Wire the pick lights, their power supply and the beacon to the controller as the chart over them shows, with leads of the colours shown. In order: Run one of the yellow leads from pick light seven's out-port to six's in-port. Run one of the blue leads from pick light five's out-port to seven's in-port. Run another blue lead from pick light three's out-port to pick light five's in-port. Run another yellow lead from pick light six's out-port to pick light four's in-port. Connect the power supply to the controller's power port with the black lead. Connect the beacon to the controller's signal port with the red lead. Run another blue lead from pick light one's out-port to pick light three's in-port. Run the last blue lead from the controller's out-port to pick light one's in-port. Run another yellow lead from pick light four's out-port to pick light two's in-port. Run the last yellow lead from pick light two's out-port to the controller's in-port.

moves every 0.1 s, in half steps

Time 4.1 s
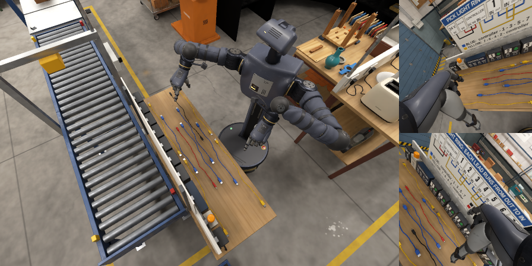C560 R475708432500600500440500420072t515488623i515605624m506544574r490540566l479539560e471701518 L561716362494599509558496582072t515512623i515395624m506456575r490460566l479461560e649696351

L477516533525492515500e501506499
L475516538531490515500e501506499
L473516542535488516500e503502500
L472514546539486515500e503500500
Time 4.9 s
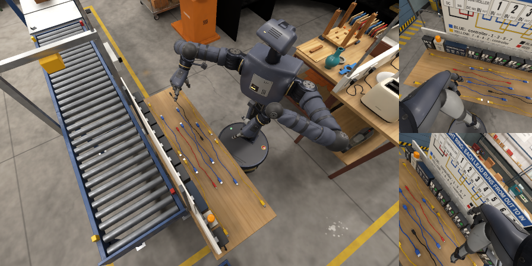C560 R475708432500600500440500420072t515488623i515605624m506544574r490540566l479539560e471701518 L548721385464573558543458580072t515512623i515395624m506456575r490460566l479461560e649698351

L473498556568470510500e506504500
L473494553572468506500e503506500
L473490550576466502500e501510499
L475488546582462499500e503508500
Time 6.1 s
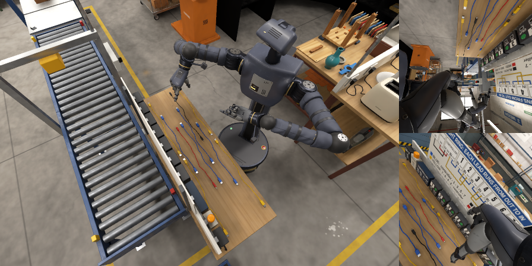C560 R475708432500600500440500420072t515488623i515605624m506544574r490540566l479539560e471701518 L530709401407468521514421440072t515512623i515395624m506456575r490460566l479461560e653703351

L501492463593462497500e516514502
L508494459589464501500e518514502
L515496455586466504500e520512503
L522500451583466509500e521506502
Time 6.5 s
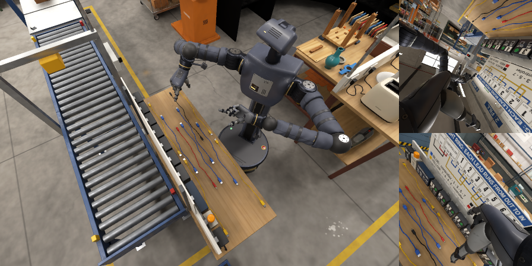C560 R475708432500600500440500420072t515488623i515605624m506544574r490540566l479539560e471701518 L531707391408474472534476409072t515512623i515395624m506456575r490460566l479461560e657705351

L527502447582466513500e514504503
L531506446580468515500e516506502
L531514443580468515500e507502502
L527520441579464513500e492498500
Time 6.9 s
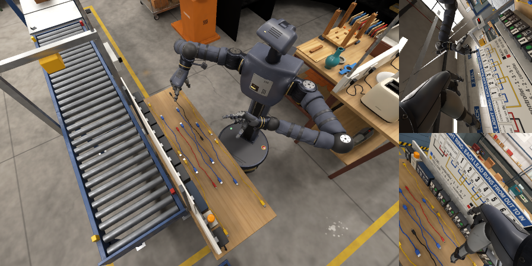C560 R475708432500600500440500420072t515488623i515605624m506544574r490540566l479539560e471701518 L538710376422498437557541428072t515512623i515395624m506456575r490460566l479461560e660706352

L521530441578462512500e482498495
L510544441573460507500e461490493
L498554449566458500500e441480490
L488558462555460491500e427476493
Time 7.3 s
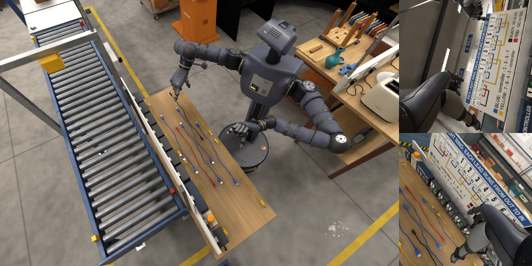C560 R475708432500600500440500420072t515488623i515605624m506544574r490540566l479539560e471701518 L542720363442533426567571479072t515512623i515395624m506456575r490460566l479461560e653704350

L482558476543464484500e421474495
L480552488534468481500e419472499
L484546498529470478500e421472504
L490542504525472477500e423474509
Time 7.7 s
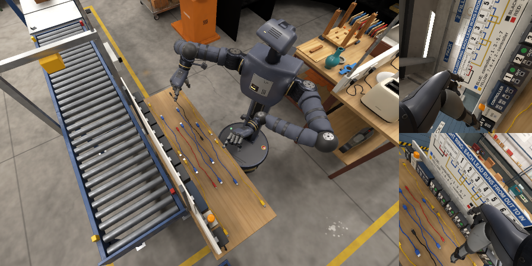C560 R475708432500600500440500420072t515488623i515605624m506544574r490540566l479539560e471701518 L539733359467560428576562517072t515512623i515395624m506456575r490460566l479461560e637698350

L494538508522474476500e432472512
L500534514518474478500e436470514
L504530518513476476500e434474518
L507526521512478478500e443474518
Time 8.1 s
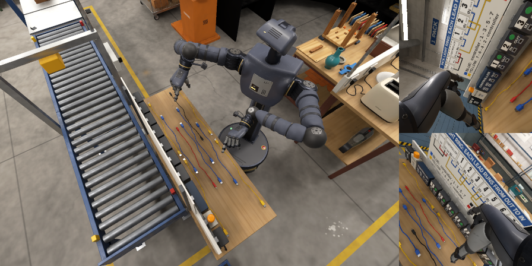C560 R475708432500600500440500420072t515488623i515605624m506544574r490540566l479539560e471701518 L540742362492574433580545540072t515512623i515395624m506456575r490460566l479461560e622693353

L509520521510478479500e447478520
L512516522509478478500e451480521
L514512523508482479500e457480522
L515510522505484482500e461484520
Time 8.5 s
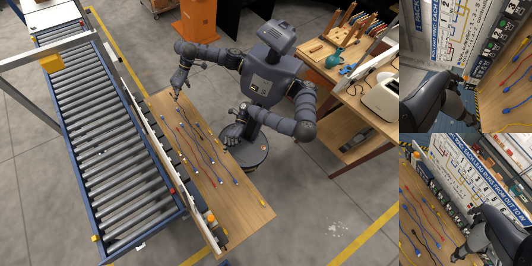C560 R475708432500600500440500420072t515488623i515605624m506544574r490540566l479539560e470701518 L543746367514578439579529554072t515512623i515395624m506456575r490460566l479461560e612688358

L515506522503484483500e463488519
L515504522502486484500e467486520
L514504517500488486500e473488518
L512502516502490487500e477490516
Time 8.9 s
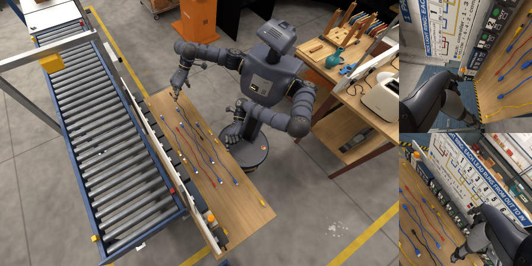C560 R475708432500600500440500420072t515488623i515605624m506544574r490540566l479539560e471701518 L547747372529576442575519563072t515512623i515395624m506456575r490460566l479461560e605685362

L511500514500492489500
L508500512500494492500
L505500509500494494500
L504500504502496496500
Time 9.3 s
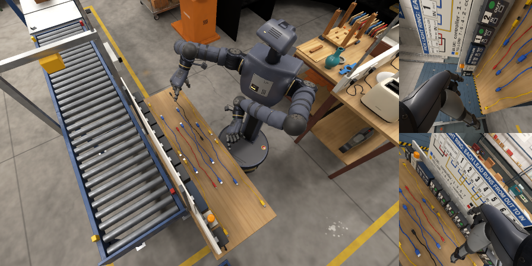C560 R475708432500600500440500420072t515488623i515605624m506544574r490540566l479539560e471701518 L549747374537574444573514567072t515512623i515395624m506456575r490460566l479461560e601685364

hold
hold
hold
R504502499499500499500
R510506496497500494500
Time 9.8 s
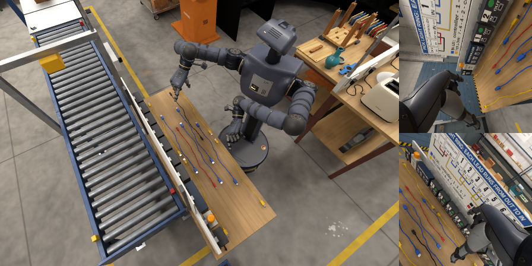C560 R475708432500600500440500420072t515488623i515605624m506544574r490540566l479539560e471701518 L550747375538574445573513568072t515512623i515395624m506456575r490460566l479461560e601685364

R517510492495500486500
R527516488493502479500
R539520485491504470500
R550524483490504460500
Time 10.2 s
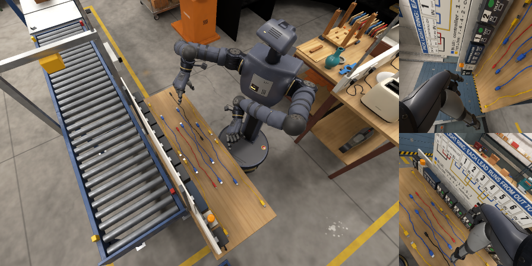C560 R482711429515599495439505421072t515488623i515605624m506544574r490540566l479539560e471703519 L550747375538574445573513568072t515512623i515395624m506456575r490460566l479461560e601685364

R557524482488506453500
R566520482489510445500
R574516482490514435500
R581508484492516425500
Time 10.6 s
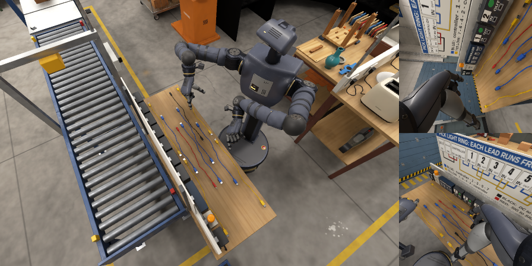C560 R497716425553584485440524424072t515488623i515605624m506544574r490540566l479539560e471707521 L550747375538574445573513568072t515512623i515395624m506456575r490460566l479461560e601685364

R582498485495522416500
R578486486501526408500e507526519 Le499500501
R570476489510530400500e507528519
R558466489515532391500e509522524
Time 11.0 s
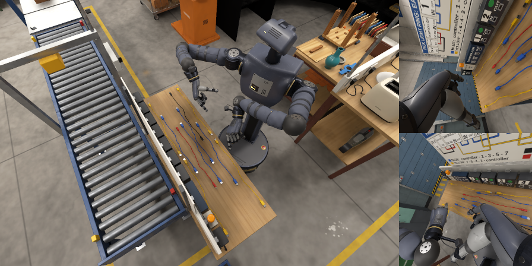C560 R514712421587542473452556433072t515488623i515605624m506544574r490540566l479539560e472712525 L550747375538574445573513568072t515512623i515395624m506456575r490460566l479461560e601685364

R541458485523536385500e511520526
R519448479527538380500e509520524
R494436467521538383500 Le498494504
R466426455510538394500
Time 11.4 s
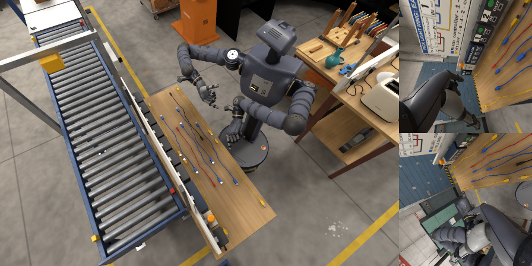C560 R520697415576464445509588454072t515488623i515605624m506544574r490540566l479539560e474716530 L550747375538574445573513568072t515512623i515395624m506456575r490460566l479461560e601684364

R445426453501538405500e500520494
R429436457499538409500
R412450462501538408500
R400468471502536407500
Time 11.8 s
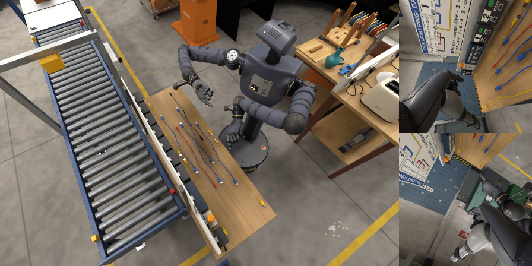C560 R503682405518430431552567446072t515488623i515605624m506544574r490540566l479539560e474719529 L550747375538574445573513568072t515512623i515395624m506456575r490460566l479461560e601684364

R394488479504536405500
R391510485505538407500
R391532493505538407500
R395550500505536410500
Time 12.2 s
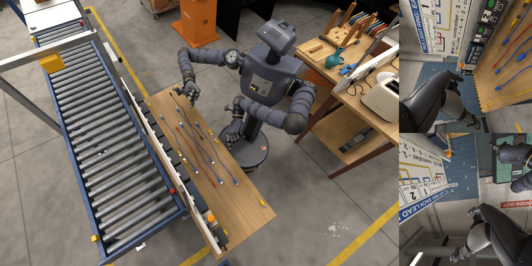C560 R477684402452444432568525431072t515488623i515605624m506544574r490540566l479539560e474724527 L550747375538574444573513567072t515512623i515395624m506456575r490460566l479461560e601684364

R404566509505536412500e503518494
R416578516506536417500e503514497
R430588525508536421500e504518496
R443596530509536425500
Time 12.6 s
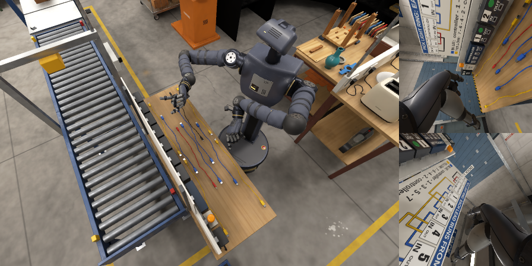C560 R456702406414492449552489415072t515488623i515605624m506544574r490540566l479539560e475728527 L550747375538574445573513568072t515512623i515395624m506456575r490460566l479461560e601684364

R455596534509536431500
R469592537510536438500
R479588539510534444500
R489582541510532449500e504522496
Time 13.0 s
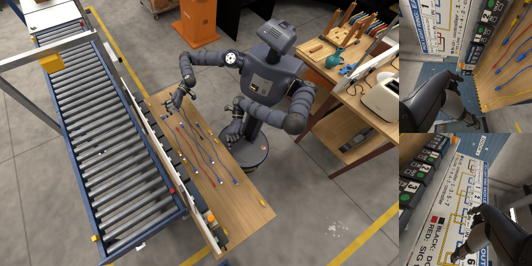C560 R448725415411537473519477405072t515488623i515605624m506544574r490540566l479539560e475731527 L550747375538574445573513568072t515512623i515395624m506456575r490460566l479461560e601684364

R496574540510530455500
R502566537509526461500
R505554534511524468500
R508544531511520473500
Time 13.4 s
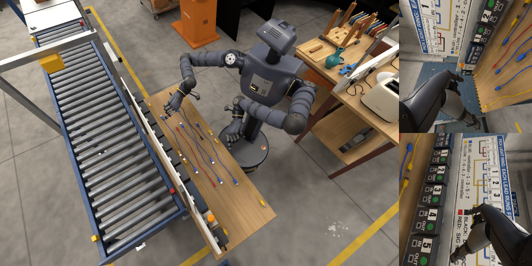C560 R449740424423564494493482402072t515488623i515605624m506544574r490540566l479539560e476734527 L550747375538574445573513567072t515512623i515395624m506456575r490460566l479461560e601684364

R508536526508516479500
R507526519505512485500e503510497
R504516513503508489500e503512497
R503508506503504494500e500506497
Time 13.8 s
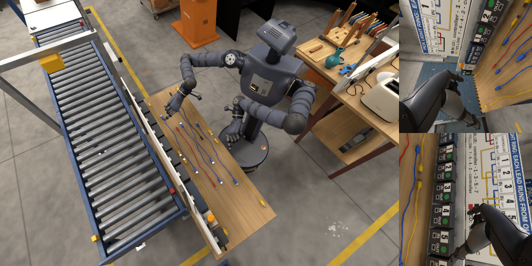C560 R450747428432573503482488402072t515488623i515605624m506544574r490540566l479539560e477735527 L550747375538574445573513568072t515512623i515395624m506456575r490460566l479461560e601684364

hold
R500500500
hold
hold
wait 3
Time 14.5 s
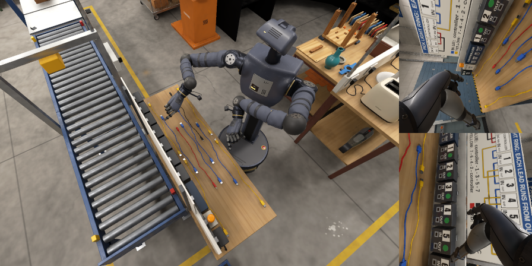C560 R450747429432574504482489402072t515488623i515605624m506544574r490540566l479539560e477735527 L550747375538574445573513568072t515512623i515395624m506456575r490460566l479461560e601684364

B501500497
B503500488
B507500473
R499500501 L497500503 B511500458
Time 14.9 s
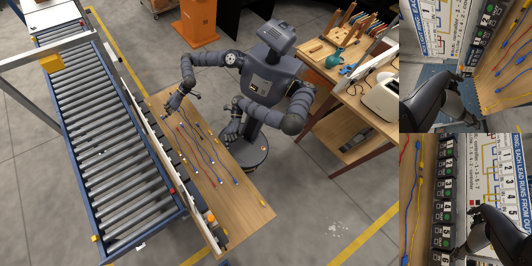C560 R448747433432573507478489403072t515488623i515605624m506544574r490540566l479539560e478735530 L545747376536574443575513565072t515512623i515395624m506456575r490460566l479461560e596684363

R497502503499502499500 L494500503 B514499446
R496502504 B517499437
B519499431
B519499428
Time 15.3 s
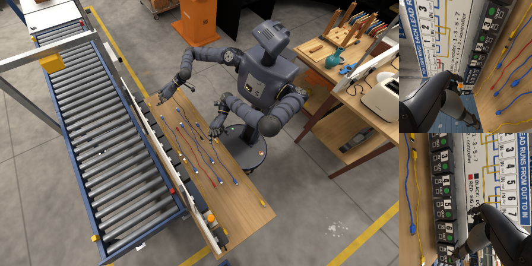C560 R438747455435574517462488408072t515488623i515605624m506544574r490540566l479539560e484735548 L525747382527574438584513552072t515512623i515395624m506456575r490460566l479461560e570684362

L500500500 B519499428
R501500501 B518499432
B517499438
B514499448
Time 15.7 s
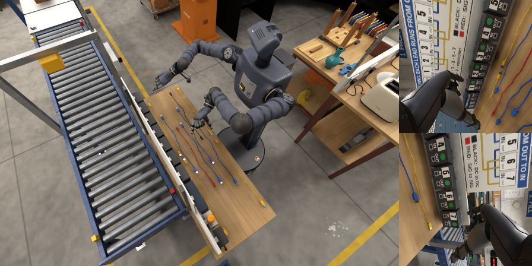C560 R431747488441574532442488419072t515488623i515605624m506544574r490540566l479539560e496735566 L498747397512574434594513531072t515512623i515395624m506456575r490460566l479461560e541684366

B511499460
R503498497 B507500474
R503496494 B503500489
L504500496
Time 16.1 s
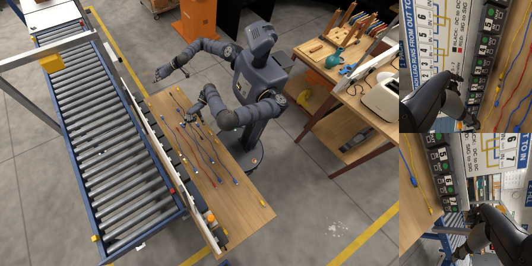C560 R430747500444574537435488425072t515488623i515605624m506544574r490540566l479539560e501735572 L489747404506574433596513523072t515512623i515395624m506456575r490460566l479461560e529684370

hold
R501500499
hold
hold
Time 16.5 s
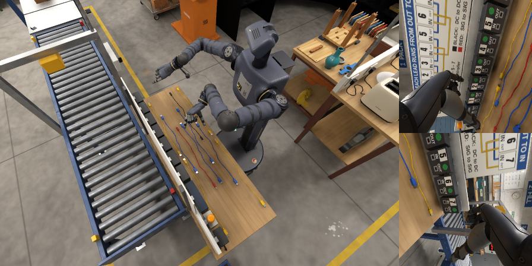C560 R430747499443574537435488424072t515488623i515605624m506544574r490540566l479539560e501735572 L490747404506574433596513523072t515512623i515395624m506456575r490460566l479461560e530684369

hold
hold
hold
hold
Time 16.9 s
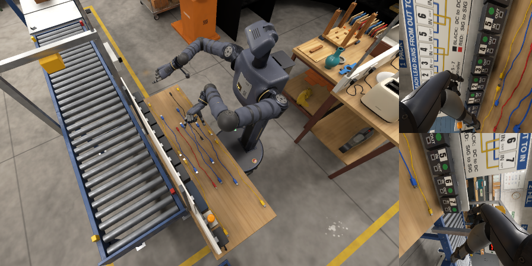C560 R430747499444574537435488424072t515488623i515605624m506544574r490540566l479539560e501735572 L490747404506574433596513523072t515512623i515395624m506456575r490460566l479461560e530684369

hold
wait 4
Rt500502501i500494502 L483500491t500498501i500506502e504486504
R499502499t500510502i500484502 L466502485t500490502i500516502e505476509
R493512496t500512501i500484501 L459512483t500488501i500516501e501488504
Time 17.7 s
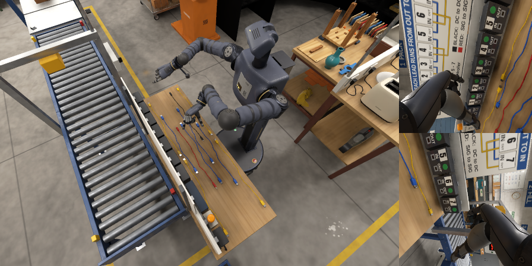C560 R430747499444574537435488425065t515490624i515598626m506544574r490540566l479539560e501736572 L487748402506574433596513523066t515510624i515402626m506456575r490460566l479461560e531681370

R485526493t500513501i500489500 L458524482t500487501i500511500
R473544487i500490500 L461542479i500510500
R464556479i500488500 L464556479i500512500
R454570475500502500500t500503498i500489500 L461570479t500497498i500511500e485556495
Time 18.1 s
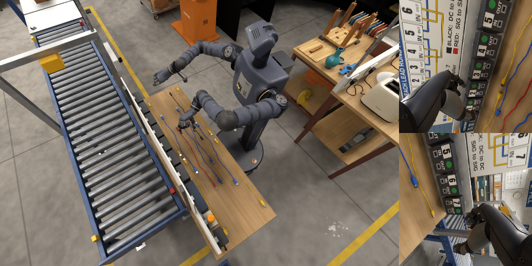C560 R426754497444574537435489425045t515504626i515584626m506544574r490540566l479539560e500741568 L479754399507574433596513523045t515496626i515416626m506456575r490460566l479461560e529686370

R446578472t500507499i500489500 L460578478t500493499i500511500e483562500
R444580470t500510500i500494500 L468580481t500490500i500506500e486552502
R448574472t500511500i500494500 L479574487t500489500i500506500e487548507
R455568473t500511500i500495500 L476568487t500489500i500505500e492556500
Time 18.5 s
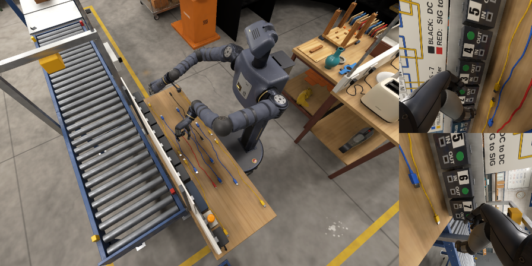C560 R414771491445574538434489425031t515512625i515572626m506543574r490540566l479539560e497751558 L471771394507574433596513524031t515488625i515428626m506456574r490460566l479461560e525698371

R458560476t500510500 L467562479t500490500e497568491
R464554479500500503500t500500499i500497500 L465556475t500500499i500503500e500564492
R471550481t500510498i501487497m500500499r500501499l500500499e499516482 L469552479t500490498i501513497m500500498r500500499l500499499e503562494
R478544485t500503500i500499500m500501500r500500501l501500500e498516474 L478544485t500497500i500501500m500501500r499500500e506556494
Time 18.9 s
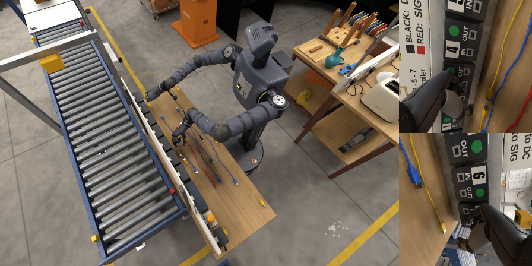C560 R405786486444574538435489425018t515521624i516565625m506543574r490540565l479539559e495757550 L464785390507574433596513524018t515479624i516435625m506456574r490460566l479461560e525712370

R483536491m500500501r500500501 L486540491m500500501r499500500e503544500
R493532496t500501500i500502500m500500501 L492534494t500499500i500498500m500500501r500500501
R497526497t500502500i500503500 L496524498t500498500i500497500l500500501
R499514499500500500500 L499512499
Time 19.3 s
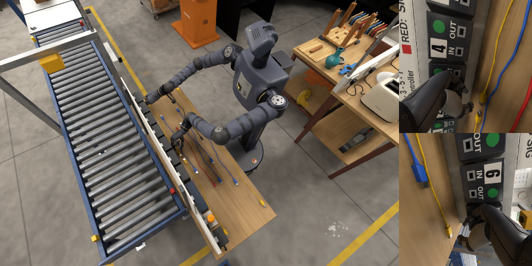C560 R403793484444574538435488425013t515526624i516564625m506544575r490540566l479539560e496760547 L461793388506574433596513523013t515474624i516436625m506457575r490460566l479461559e525720370

R500504500i499503500 L500504500i499497500
Ri499501500 Li499499500
hold
R500502500 L501502499
R496514504500502500500 L502516496e503522500
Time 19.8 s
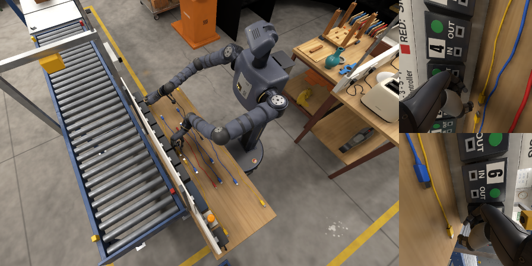C560 R403794485444574538434488425014t515527624i515567625m506544575r490540566l479539560e496760546 L461794388506574433596513523014t515473624i515433625m506457574r490460567l478461560e525720370

R493528507 L503532492499498499500e507540499
R493536507 L503536492500496497500e506540503
R496536504 L503534494e503530506
R497530503 L503528497e501516504
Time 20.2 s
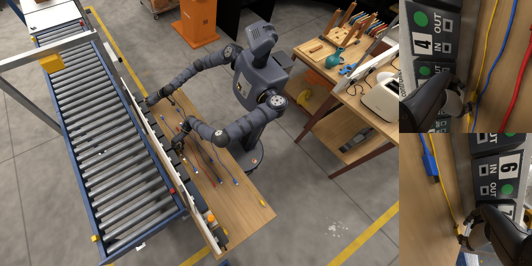C560 R401801486444574538434489426014t515527624i515567625m506544575r490540566l479539560e497762545 L462801387509574433596512525014t515473624i515433625m506457574r490460567l478461560e527727370

R500522503 L501522499
R501510501 L500512500
hold
Lt502501501
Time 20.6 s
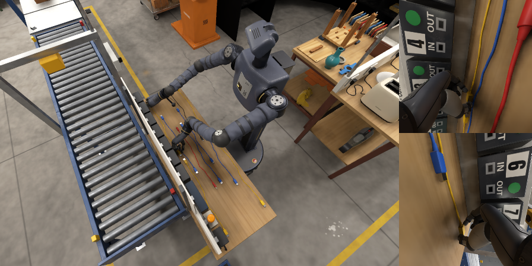C560 R401803486444574538434488426013t514527624i515567625m506544575r490540566l479539560e498763545 L462803387508574433596512525013t513473624i515433625m506457574r490460567l478461560e526729371

Rt500502500i500496500 Lt502498501i500504500
R499502499t500503500 Lt502496500
Rt501504500i501495500 L502506496t502495500i500505500
R499502499i500495500 Lt503495500i501505500
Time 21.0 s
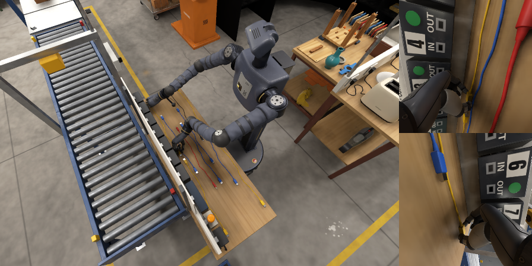C560 R401803486444574538434489426008t514530624i516563625m506544575r490540566l479539560e497763545 L462803387508574433596512525009t512471624i515437625m506457574r490460567l478461560e526729371

Rt501503500i500495500 Lt503495500i501505500
Rt501503500 Lt503495500
Rt501501500 Lt503495499i500504499r500500499
Rt501505499i501493498m500500498r500500498l500500499 Lt504490497i501509497m500500498r500500497l500500498
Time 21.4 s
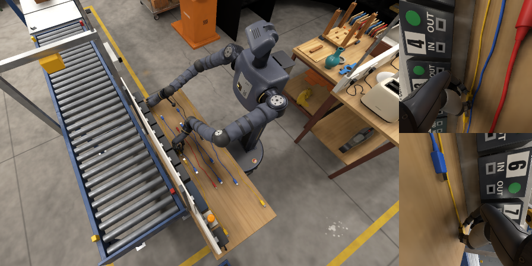C560 R401803486444574538434488426006t514531624i515560626m506544575r490540566l479539560e498763545 L462803387508574433596512525006t512470625i516440626m506457574r490460566l478461560e526729371

Rt502510497i502489496m500500497r500500497l500500497 Lt504485496i502513496m500500497l501500497
Rt502506498i501494498m500500497 Lt504485496i502513496m500500497r500500497
Rt502505499i501497499m500500497r500500497l501500497 Lt504485496m500500497r500500497l501499497
Ri500497499m500500497r500500497 Lm500500497r500500497
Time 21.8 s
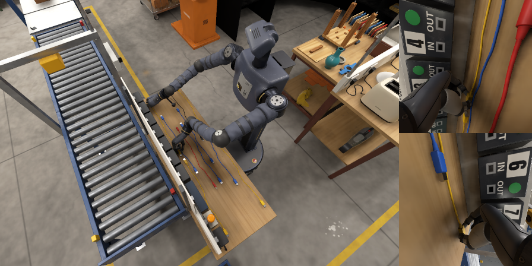C560 R401803486444574538434488426005t514531624i516559625m506544571r490540563l479539557e498763545 L462803387508574433596512525004t512469624i516442625m506456571r490460563l479460557e526729371

Rm500500497l500501498 Lm500500497r500500497l500500498
R506502503m500500497r500501498l500501498 L506504500m500500497r500500497l500500498
R513500507 L514504506
R521500513 L522504512m500500497r500499497l500499498
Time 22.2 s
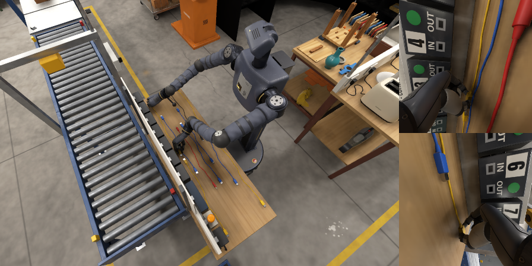C560 R403803487444574538434489426005t514532624i516559625m506544568r490541560l479540554e498763546 L464803387508574433596512525004t512467624i516441626m506456567r490460559l479460554e527729371

R524500516t502504499m500500499r500501499 L526502516
R515500510t500501500i500499500r499500500 L520502512t504491498i501508497m500500501r500500501l501500500
Rt500499500i500501500m500500501r500500501 Lt504500500i500499499r500501504l501502503
Rt500498500i500502500m500500501 Lt503505500i499492500m500500507l500502506
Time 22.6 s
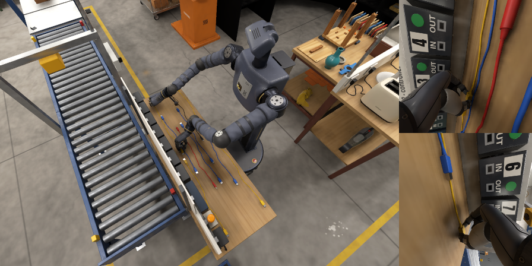C560 R406803489444574538434488426007t514531624i516561626m507544568r490541560l479540554e500763549 L467803389508574433596512525005t512468624i516439625m507456568r490460560l479460555e527730370

Rt500496500i500503500 Lt503507500i499492500r500498505l500501505
Rt500495500i499504500 Lt504507501i500493500m500500505r500499504
Rt501495500i499505500m500500502r500500502l500500502 Lt504508501i500497500l500500502
Rt502495500l500498503 Lt505508501
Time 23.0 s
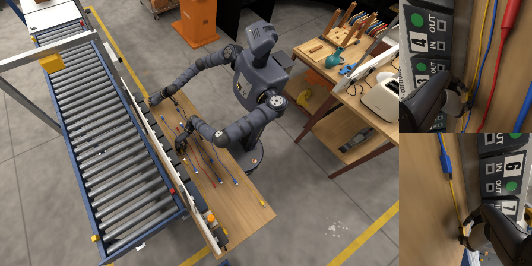C560 R406803489444574538434489426013t513526624i515565625m507544569r490541562l479540555e500763549 L467803389508574433596512525012t513471623i515432625m507456574r490459565l479461559e527729370

Ri500503500m500500502 Li500501500r500501501
Rt502497501m500500502r500500502l500499502 Lt506507502
R500500500500502500500t502498501m500500502 L501502501501498499500t506507502
R502494496501508499500t503498501m500500502r500500502l501500502 L498496504501492499500t506508502
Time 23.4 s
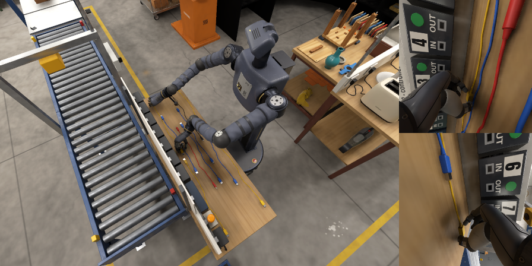C560 R406803489445574539433489427016t514524624i515567625m507544572r490541564l478538558e500763549 L466803389509574433596512526013t514473624i515433625m507456574r490460566l478461560e527729371

R503488492503514494500m499500502r500500502 L496490507503486494500
R502482487504520493500t501500500 L493486510503478492500t505506501
R502482487506528492500t499503500m500500502l500501501 L490484507504472490500t503502501
R500484489509532492500 L490484507504470490500t498497500
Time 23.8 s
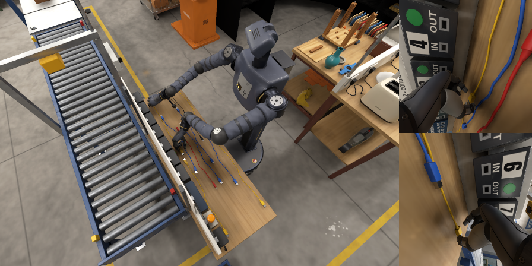C560 R407800487457575550421495439016t516525625i515568625m506544574r491541566l479539559e497765542 L465800391525575438590505543020t519480625i515433625m507456574r490460566l478461560e525730376

R500484489509528492500 L491484505504472490500t496494499e484498538
R502490490506518494500 L496490504503482492500
hold
hold
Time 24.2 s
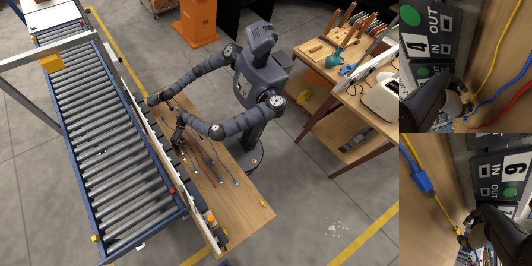C560 R407798486465574557414500448014t515526625i515568625m507544574r491541566l479539560e494765533 L465799392535574443585500552015t515474624i515433625m507456574r490460566l478461560e523730381

hold
R498506507 L503506494500510503500
R495516513 L507516490500518503500
R497520511500502500500 L507520490500514500500
